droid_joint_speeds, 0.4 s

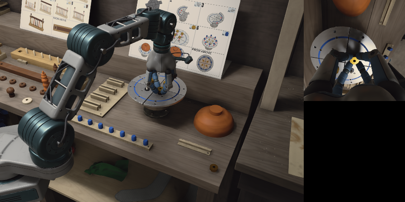R joints 29 -59 34 67 -1 79 -161, 604 160 138, 0 0 -100, -97 -23 0, 19, tips 0 -19 157, 19 0 157, 0 20 157, -19 0 157. Torso joints 572. Base. Camera 306 -744 786, 22 77 -60, 96 -28 0

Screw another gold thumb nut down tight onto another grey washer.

[0.01, -0.01, 0.00, 0.02, 0.01, -0.02, 0.25, 0.97, 0.000, 0.000, 0.000, 0.000, 0.000, 0.000, 0.000, 0.000, 0.000, 0.000, 0.000, 0.000, 0.000, 0.000, 0.000, 0.000]
